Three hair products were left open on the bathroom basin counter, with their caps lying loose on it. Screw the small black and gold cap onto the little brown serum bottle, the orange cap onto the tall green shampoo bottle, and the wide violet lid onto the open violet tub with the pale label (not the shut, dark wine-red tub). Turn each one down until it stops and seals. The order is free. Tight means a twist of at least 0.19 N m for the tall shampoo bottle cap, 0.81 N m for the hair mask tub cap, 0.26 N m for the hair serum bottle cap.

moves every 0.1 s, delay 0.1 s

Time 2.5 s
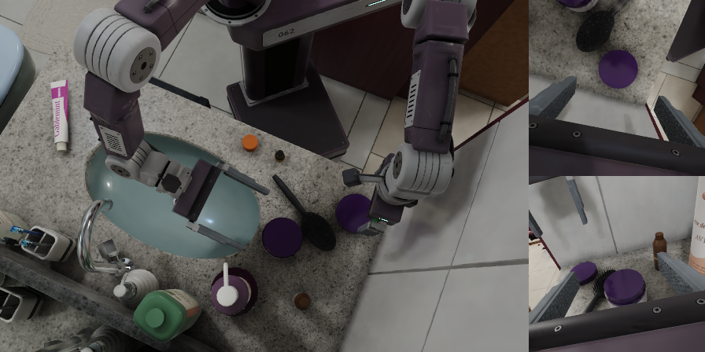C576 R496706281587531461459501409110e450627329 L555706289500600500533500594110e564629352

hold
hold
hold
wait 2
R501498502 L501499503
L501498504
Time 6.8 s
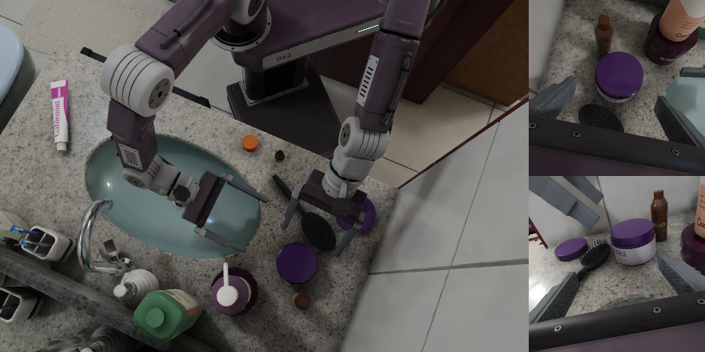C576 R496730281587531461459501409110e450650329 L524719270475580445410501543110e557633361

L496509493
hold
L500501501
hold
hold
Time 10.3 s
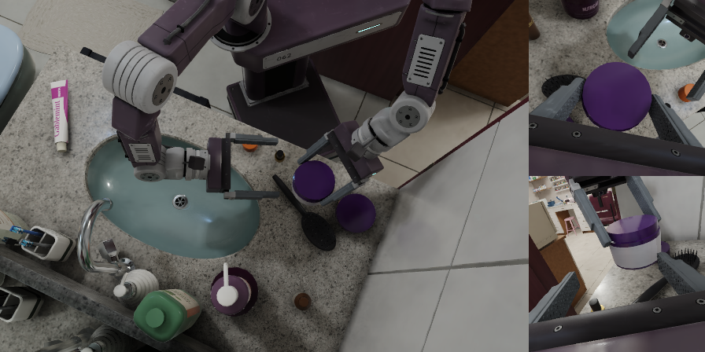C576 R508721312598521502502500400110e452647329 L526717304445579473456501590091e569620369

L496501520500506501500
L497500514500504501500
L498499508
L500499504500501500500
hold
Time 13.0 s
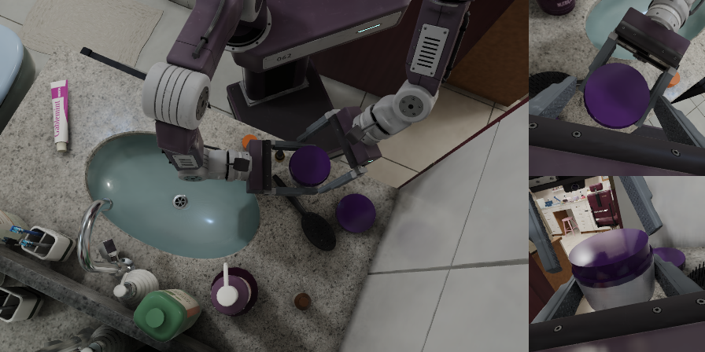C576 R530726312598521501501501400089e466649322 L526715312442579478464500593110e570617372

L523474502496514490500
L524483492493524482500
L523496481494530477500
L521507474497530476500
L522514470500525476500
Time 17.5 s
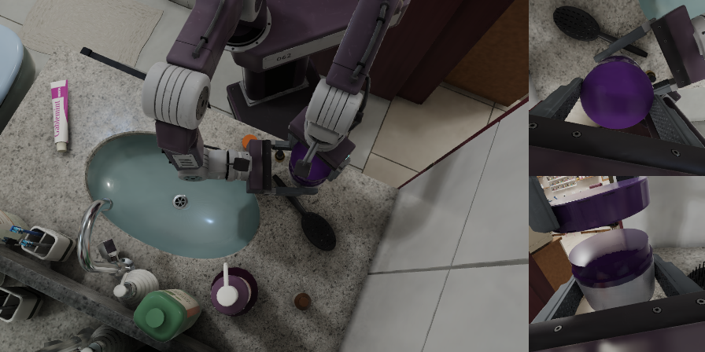C576 R530726312598521501501501400090e466649322 L526706312500600500426500567093e551626369

hold
hold
hold
L501504501
L502509501
L502510501
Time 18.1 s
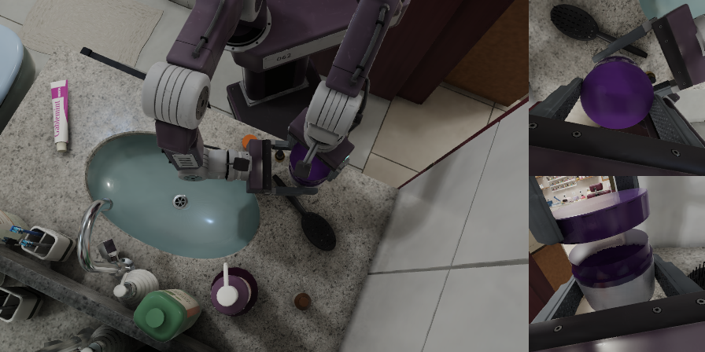C576 R530726312598521501501500400090e466649322 L525708312500600500426500567093e551626369

L501509501
L501507502
L501506502
L500505501
L500504501
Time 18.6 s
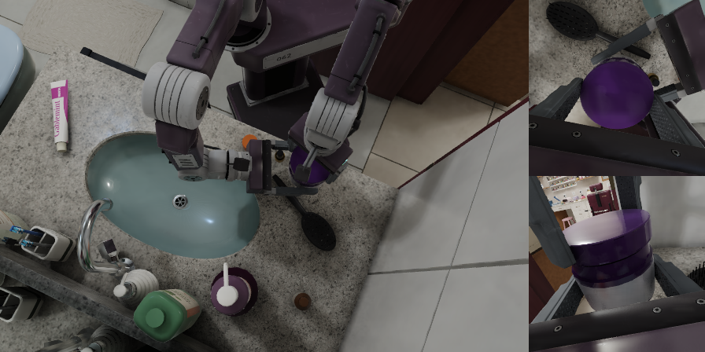C576 R530726312598521501501500400090e466649322 L526713312500600500426500567093e551627368

hold
L501500502
hold
hold
L501501501
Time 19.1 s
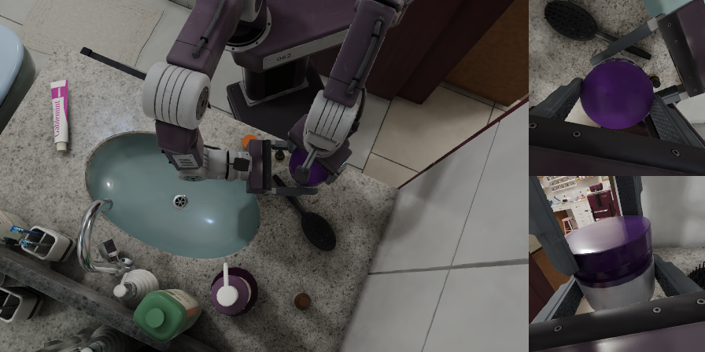C576 R530726312598521501501500400090e466649322 L526714312500600500426500567093e551627368

L501504501
L501505501
L500503502500502500500
L501501501498513499500
L501500502499526499500
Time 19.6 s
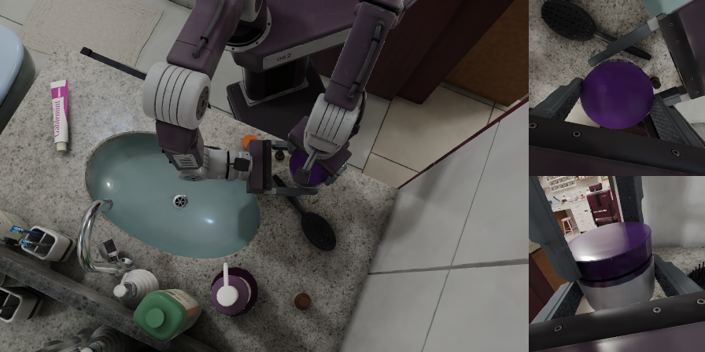C576 R530726312598521501501500400089e466649322 L526716312499600501428499569093e551628367

R500498502500499500500 L501500501499539499500
L501500501499548500500
L501500501500551500500
L501500501500552500500
L501500501499552500500
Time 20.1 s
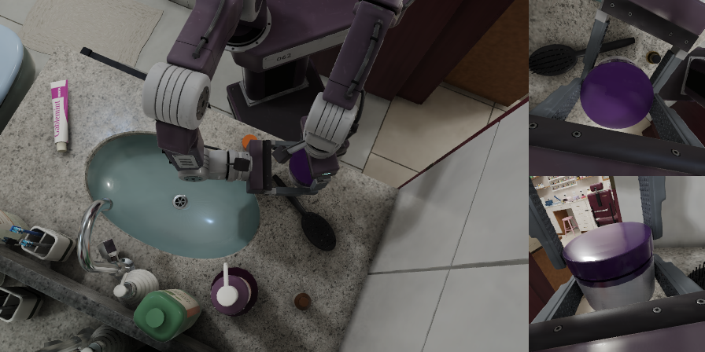C576 R530726312598521501501500400089e466649322 L526716312500600500490500600093e550628367

L501500501499552500500
L501500501500552500500
L501500501500552500500
L501500501499552500500
L501500502499552500500
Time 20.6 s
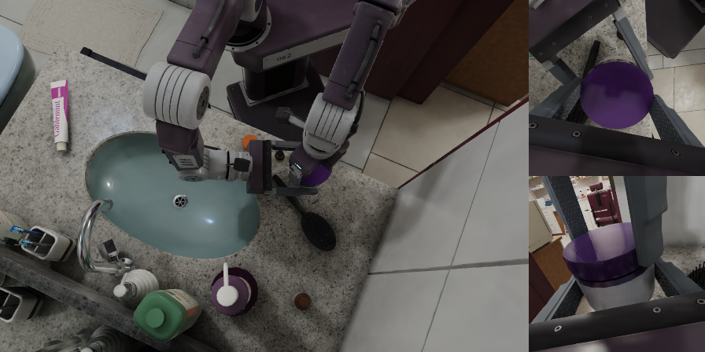C576 R530726312598521501501501400089e466649322 L526716312500600500577500564093e550628367

L501500502500552500500
L501500501500553500500
L501500501500553500500
L501500501500552499500
L501500502500552499500
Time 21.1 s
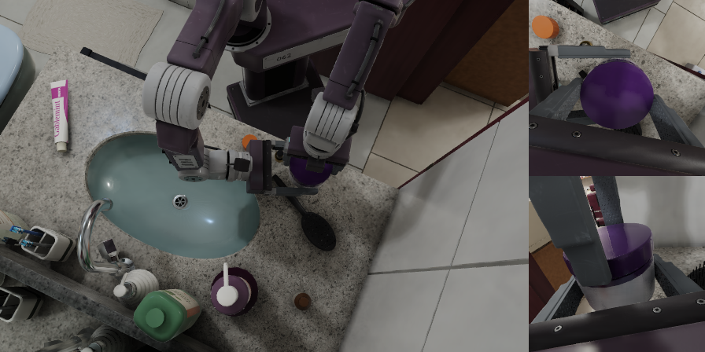C576 R530726312598521501501501400089e467649322 L526716312499600500596501471093e551628367

L501500502500552500500
L501500502500552500500
L501500501500552499500
L501500501500552499500
L501500501500552500500
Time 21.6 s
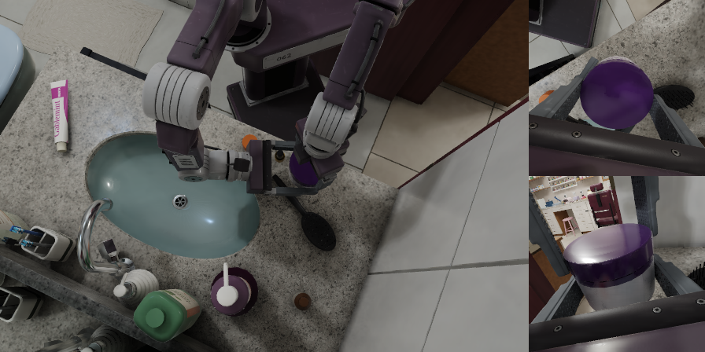C576 R530726312598521501501501400089e466649322 L526717312500600500530500405093e550628367

L501500502500553500500
L502499502500552499500
L501500502500549499500
L501500502500546499500
L501499502500540499500
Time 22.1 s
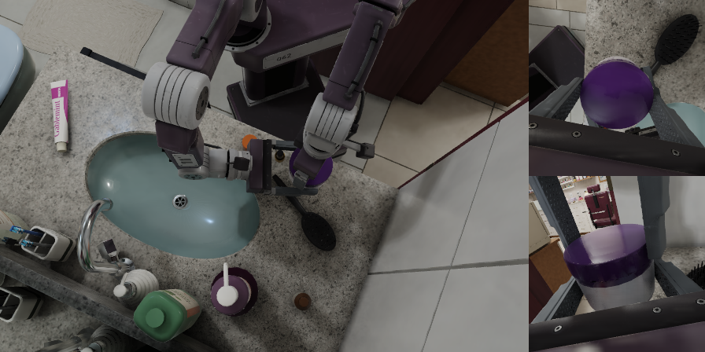C576 R530726312598521498498501400089e466649322 L526717312499600500442499419093e550628367

L502499502500533499500
L501500503500523500490
L501500503500512500490
L501499502501505500490
hold
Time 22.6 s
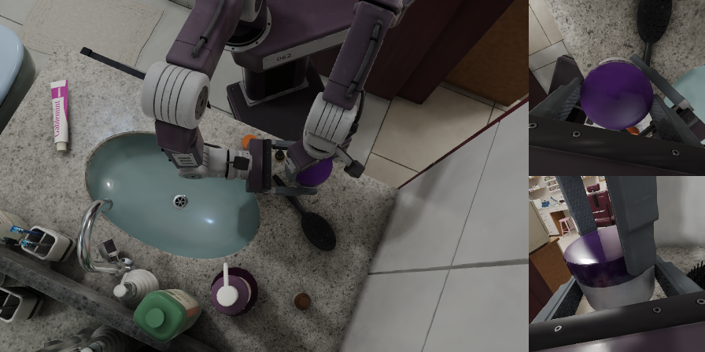C576 R530726312598521499499500400089e466649322 L526717312500600499413499451092e551628368

L501500502500503500500
hold
hold
L501499502500514499500
L501499502500524499500
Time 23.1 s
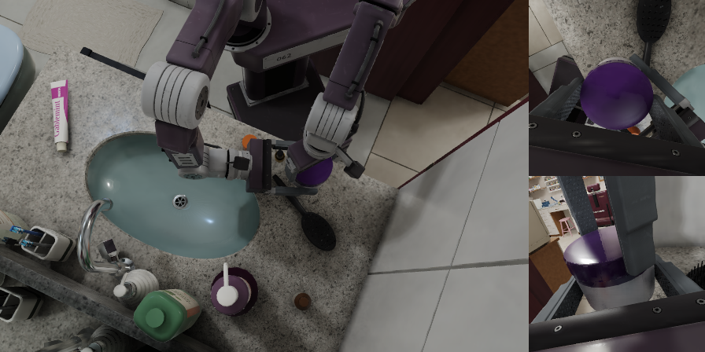C576 R530726312598521499499500400089e466649322 L526717312499600500413499451092e551628367

L501499503500521500500
L500499503501513500500
hold
hold
L501500503500506499518
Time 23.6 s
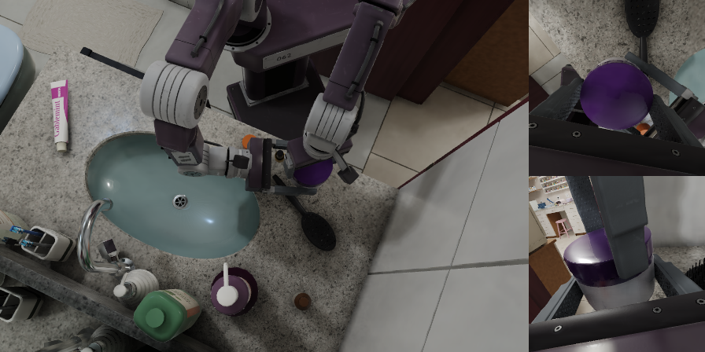C576 R530726312598521497497501400089e466648322 L526717311499600500405499467092e551628367

hold
hold
hold
L500499501500500500500
L500498501500488500500
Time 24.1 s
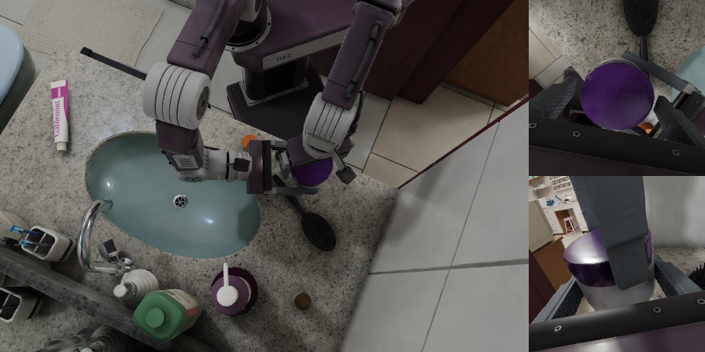C576 R530726312598521502502500400089e466649322 L526717312500600500404500471110e550628367

L501496502500475500500
L501496502500462500500
L501496502500453501500
L500496501500450501500
L500497501500450502500
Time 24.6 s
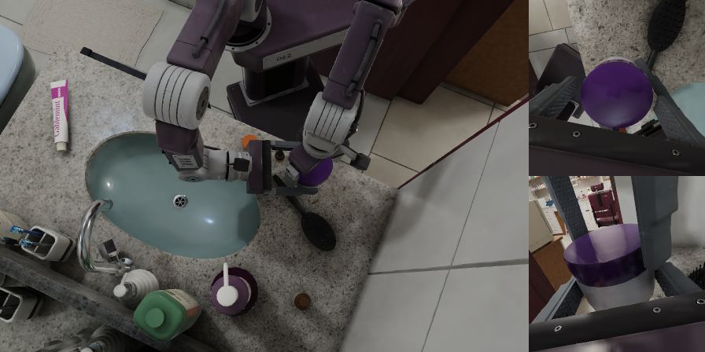C576 R530726312598521502502500400089e466649322 L526716312500600500432500426110e551628368

L498499502500453508500
L496501502499457514500
L497502502499463520500
L497503503500469523500
L498503504499478524500
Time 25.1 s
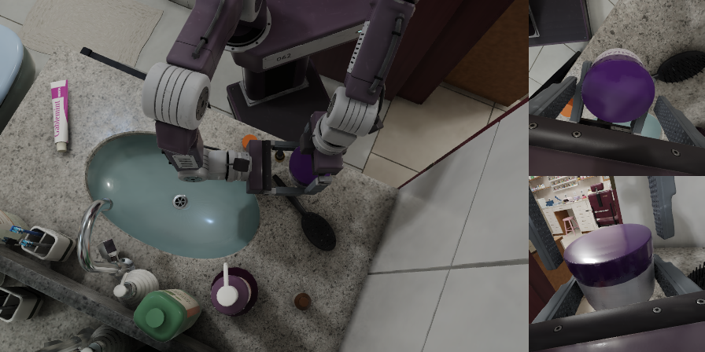C576 R530726312598521502502500400089e466649322 L524716312481598495510497401110e556622370

L500503503497487523500
L502503501496494520500
L502502500495497516500
L502501499494498512500
L503500498495499508472
